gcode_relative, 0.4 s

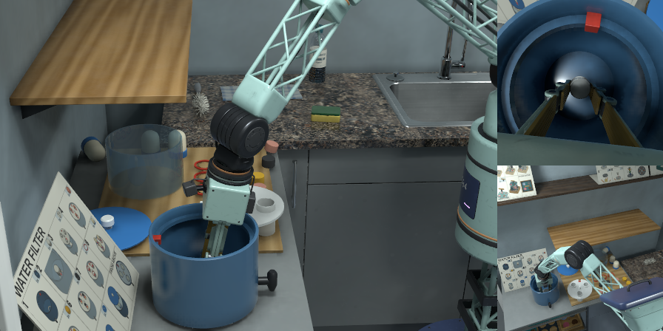R 853 460 50, 21 0 -98, 0 -100 0, 50. Camera 837 1749 946, -5 -89 -45, -100 5 0

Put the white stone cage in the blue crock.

G91 G1 X-0.3 Y-0.1 Z-0.6 A-0.2 B0.2 C-0.1 S72.3
